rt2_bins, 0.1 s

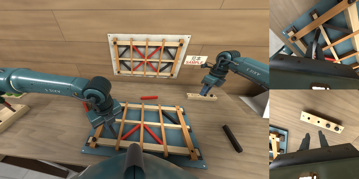R 513 -417 83, 0 0 -100, 45 -89 0, 30. L 315 110 70, 4 5 -100, 63 -77 -1, 11. Base. Head 0 40. Camera 114 0 441, 77 0 -64, 0 -100 0

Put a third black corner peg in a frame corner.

0 134 118 128 128 129 125 185 128 128 128 128 128 128 255 128 128 128 128 128
